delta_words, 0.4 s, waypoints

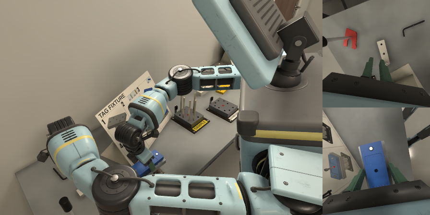R -80 693 536, 20 96 19, 69 0 -72, 68. L -310 639 455, 0 100 -1, -23 1 97, 19. Base. Camera 787, -2 61 79, 100 3 0

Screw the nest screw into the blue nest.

R up 15 away 1 tipaway 0 L up 1 tipaway 0 B500500500
